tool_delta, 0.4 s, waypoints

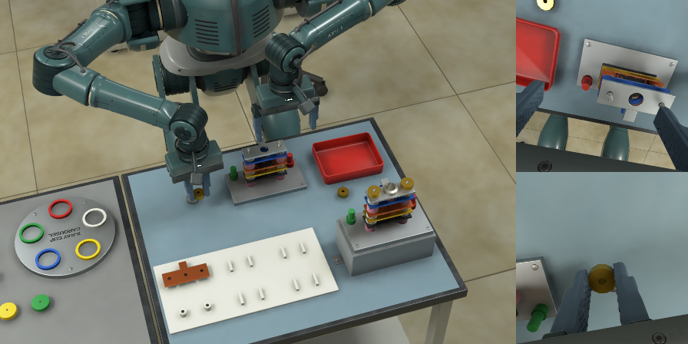R -173 1388 1211, 0 100 0, -93 0 -36, 24. L 17 1285 1293, 0 100 1, -96 0 -28, 108. Base. Camera 1454, -2 74 67, 100 3 0

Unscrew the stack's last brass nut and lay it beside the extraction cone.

R503516550500500509498 L491545534500500500500 B500500500
